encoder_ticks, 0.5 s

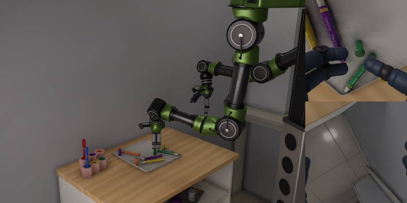R joints -30 48 43 15 -110 23, 640 131 150, 28 15 -95, 95 10 30, 126, tips 0 -75 146, 12 73 147, -12 73 147. L joints 44 -2 101 34 -77 121, 420 462 49, 0 0 -100, 97 -25 0, 19, tips 0 19 130, 12 -18 130, -12 -17 131. Torso joints 711. Base. Camera -1053 940 781, 91 -28 -31, -30 -96 1
1707,2598,2542,2216,794,2313,126,0,-75,146,12,73,147,-12,73,147,2546,2029,3194,2436,1169,3421,19,0,19,130,12,-18,130,-12,-17,131,711,0,0,2048

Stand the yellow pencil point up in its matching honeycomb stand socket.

1707,2599,2539,2216,796,2313,126,0,-75,146,12,73,147,-12,73,147,2681,2000,3261,2423,1143,3457,19,0,18,130,12,-18,130,-12,-17,131,711,0,0,2048
